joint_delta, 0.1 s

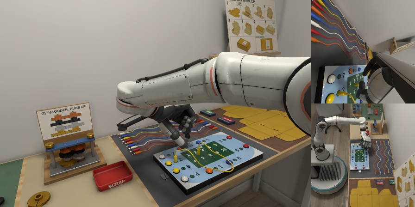R joints -15 12 95 -88 104 28, 566 -75 73, -39 -49 -78, 70 -71 10, 8, tips 24 45 155, 25 88 157, 9 62 105, -14 57 94, -30 56 84. Torso joints 296. Base. Camera 91 312 419, 84 -45 -31, -48 -88 -3

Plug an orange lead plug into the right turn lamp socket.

R504455522578392547501t500500500i500500500m500501500l500499500 B500500500
